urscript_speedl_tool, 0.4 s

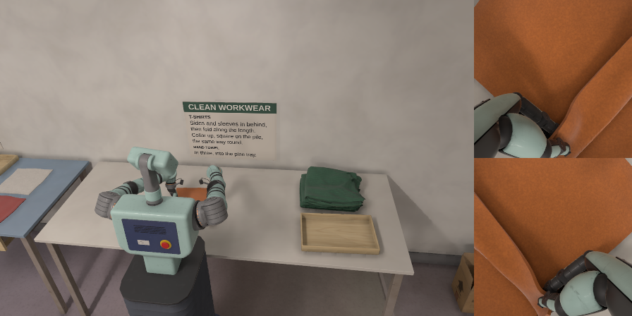R -220 1410 1635, -3 59 -81, 2 81 59, 0, tips 15 38 104, 19 44 106, 4 38 105. L -461 1411 1652, -10 59 -80, -6 -81 -59, 0, tips 13 -31 105, 18 -43 106, 3 -41 106. Base. Camera 1449, -3 55 83, 100 6 0

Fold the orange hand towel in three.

speedl(in_tool([0.001, -0.082, -0.020, -0.23, -0.05, -0.05]), a=5) # right
rq_move(255) # right
set_thumb([0.000, 0.000, 0.000]) # right
set_index([0.000, 0.000, 0.000]) # right
set_middle([0.000, 0.000, 0.000]) # right
speedl(in_tool([0.002, 0.078, -0.021, 0.21, -0.05, 0.06]), a=5) # left
rq_move(255) # left
set_thumb([0.000, 0.000, 0.000]) # left
set_index([0.000, 0.000, 0.000]) # left
set_middle([0.000, 0.000, 0.000]) # left
set_base([0.000, 0.000, 0.000])
